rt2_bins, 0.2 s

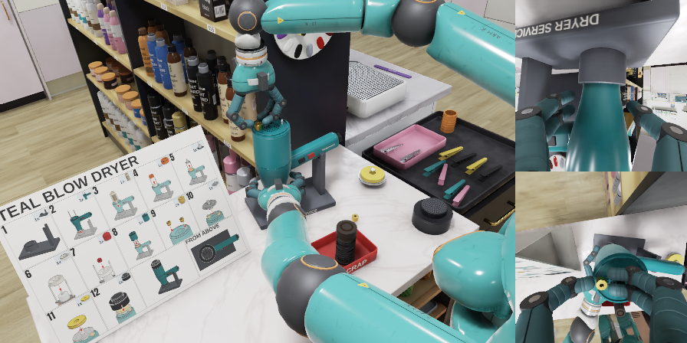R 595 -298 246, 1 0 -100, -55 -84 -1, 15, tips 0 -17 130, 12 15 131, -12 16 130. L 571 -312 85, 50 -80 -34, 85 53 1, 74, tips 0 46 145, 12 -45 147, -12 -45 147. Base. Camera 197 410 735, 40 -69 -60, -89 -45 -8

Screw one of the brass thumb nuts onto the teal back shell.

0 129 130 129 127 127 219 224 128 128 128 128 128 128 128 128 128 128 128 128 128 128 128 104 128 128 128 128 128 128 128 128 128 128 128 128
